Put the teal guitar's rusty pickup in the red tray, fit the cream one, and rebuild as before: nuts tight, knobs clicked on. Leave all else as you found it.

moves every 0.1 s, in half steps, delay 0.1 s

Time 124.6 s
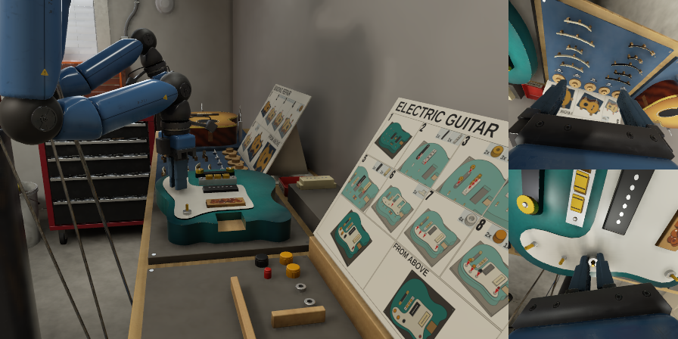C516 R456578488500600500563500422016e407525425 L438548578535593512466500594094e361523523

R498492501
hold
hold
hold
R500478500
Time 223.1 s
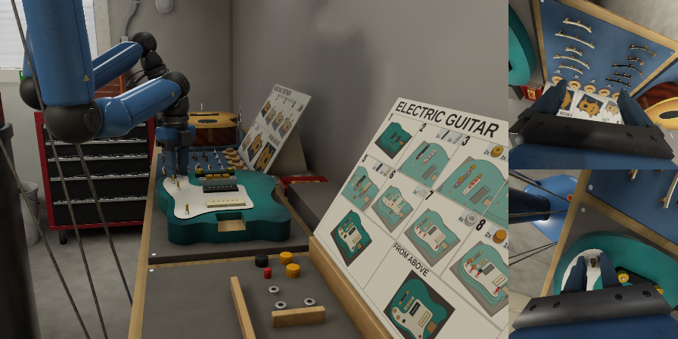C516 R450579513500600500557500582027e418529441 L438550578535593512466500594094e361526523

R500500500500382500500
R499498498500382500500
R499498498500382500500
R500500500500384500500
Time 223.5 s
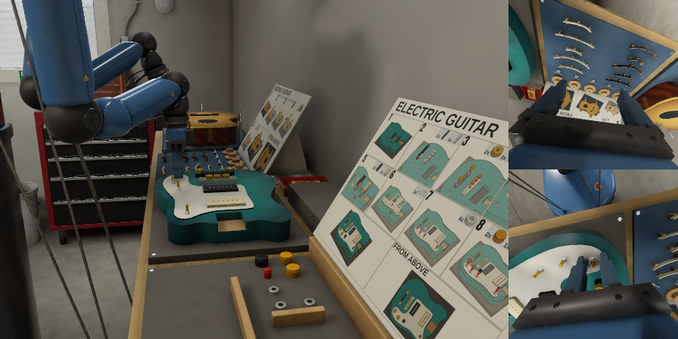C516 R450579513500600500471500596027e418529440 L438550578535593512466500594094e361526523

R500500500500382500500
R500500500500382500500
R500500500500384500500
R500500500500384500500
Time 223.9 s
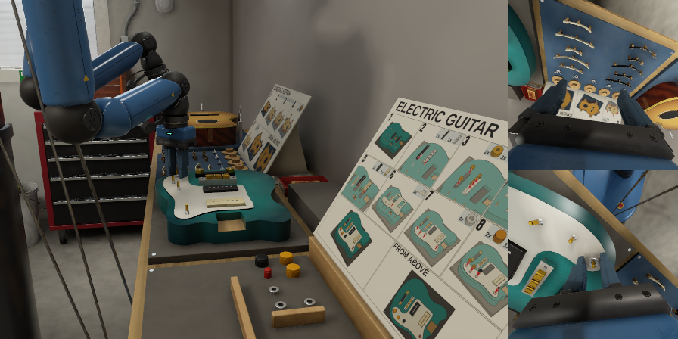C516 R450579513500600500407500537027e418529440 L438550578535593512466500594094e361526523

R500498500500382500500
R500498500500382500500
R500500500499382498500
R500500500499382498500
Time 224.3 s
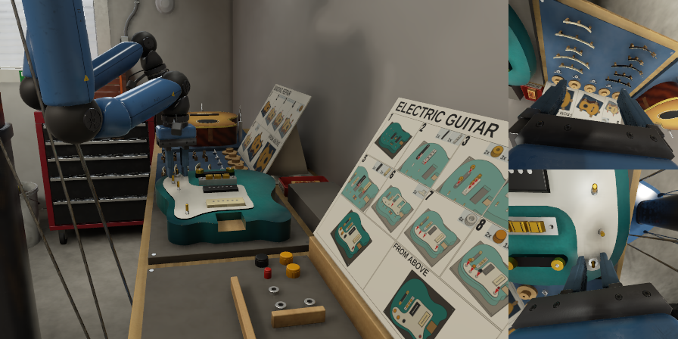C516 R450579513500600500413500451027e418529441 L438550578535593512466500594094e361526523

R498500501500382500500
R498498501500382500500
R500498500500392500481
R500500500500434500500
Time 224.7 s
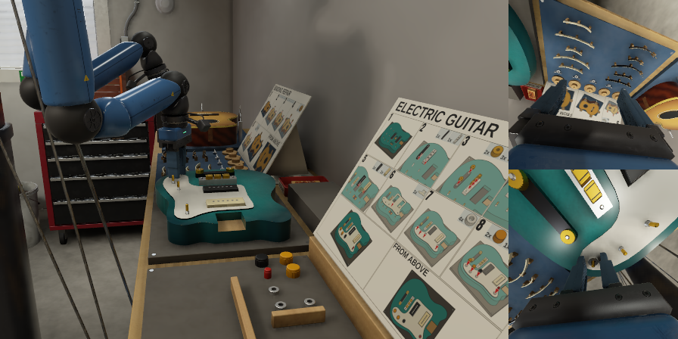C516 R450579513500600500484500401027e418529441 L438550578535593512466500594094e361526523

R500500500500476500500
hold
hold
hold
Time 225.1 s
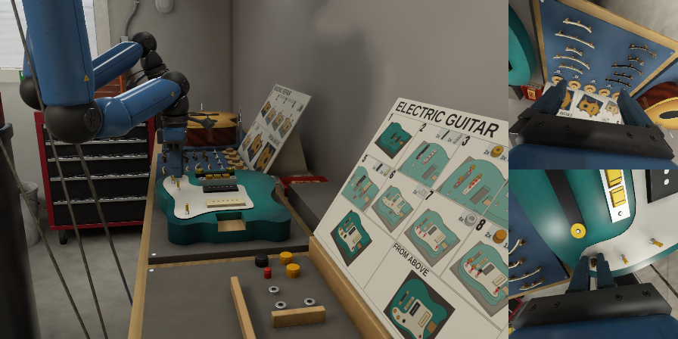C516 R450579513500600500504500400017e418529441 L438550578535593512466500594094e361526523

R500500500500508500500
R500500500500550500500
R500500500500594500500
R500500500500614500500
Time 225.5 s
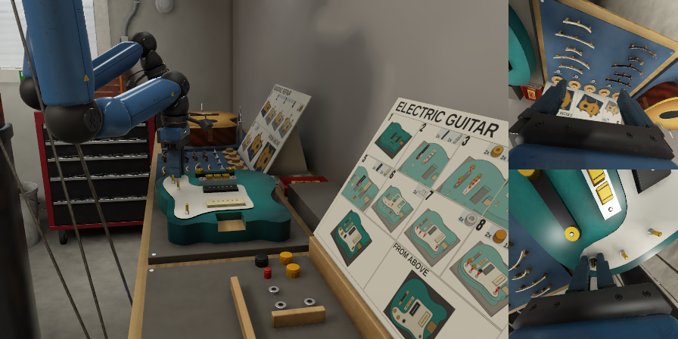C516 R450579513500600500478500403017e418528441 L438550578535593512466500594094e361526523

R500500500500618500500
R500500500500618500500
R500500500500618500500
R500500500500618500500
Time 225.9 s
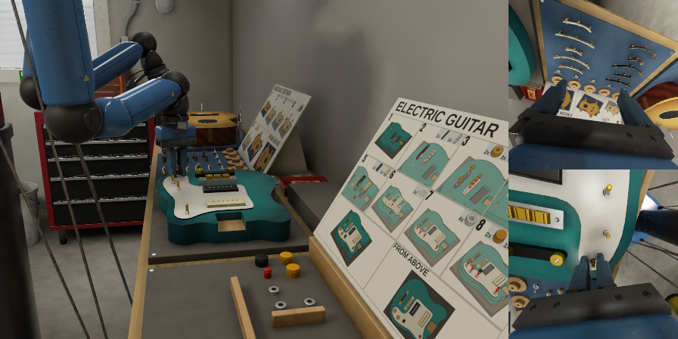C516 R450579513500600500410500457017e418529441 L438550578535593512466500594094e361526523

R500500500500616500500
R499500498500616500500
R499500498500618500500
R499500498500618500500
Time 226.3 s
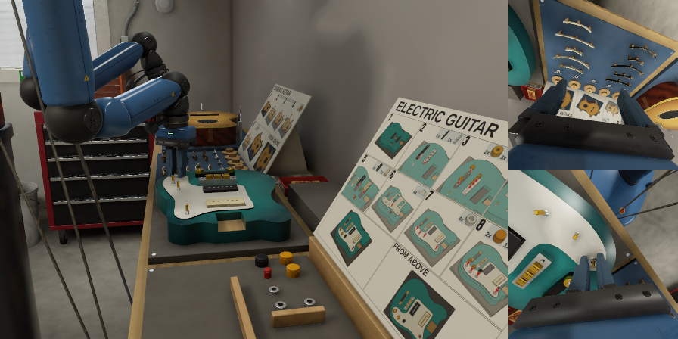C516 R450579513500600500410500543017e418529441 L438550578535593512466500594094e361526523

R499500498500618500500
R500500500500618500500
R500500500500618500500
R500500500500618500500
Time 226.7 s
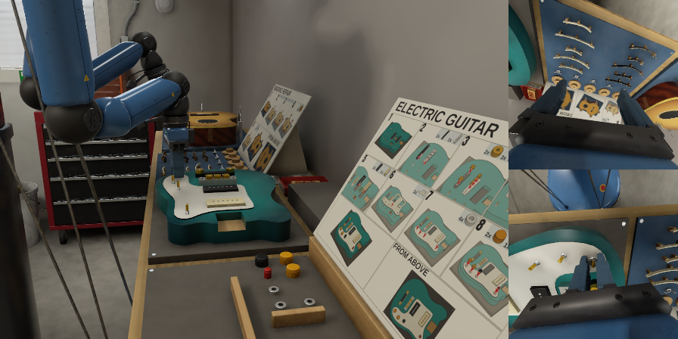C516 R450579513500600500478500598017e418529441 L438550578535593512466500594094e361526523

R500500500500618500500
R500500500500616500500
R500500500500618500500
R500500500500618500500
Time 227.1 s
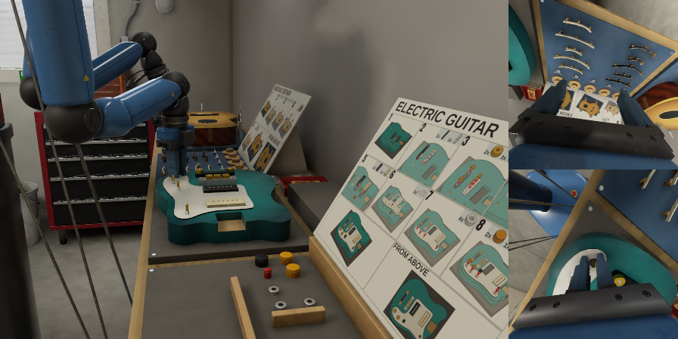C516 R450579513500600500562500578017e418529441 L438550578535593512466500594094e361526523

R500500500500618500500
R500500500500618500500
R500500500500610500500
R500500500500568500500
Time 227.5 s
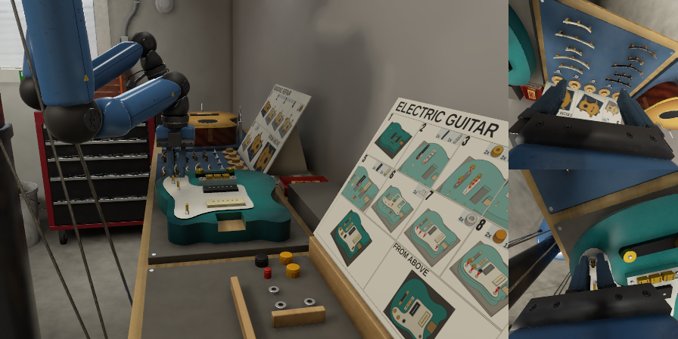C516 R450579513500600500600500501017e418529441 L438550578535593512466500594094e361526523

hold
hold
R500500500500500500500
R500500500500500500510
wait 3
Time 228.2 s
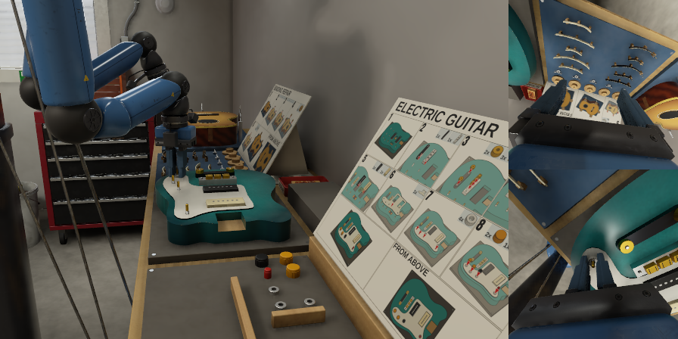C516 R450579513500600500598500481017e418529440 L438550578535593512466500594094e361526523

hold
hold
R500500500500492500500
R500500500500452500500
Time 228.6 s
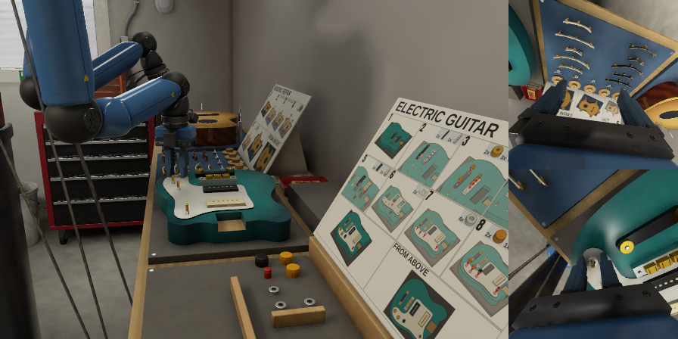C516 R450579513500600500598500482027e418529440 L438550578535593512466500594094e361526523

R500498500500410500500
R500498500500390500500
R500500500500386500500
R500500500500386500500
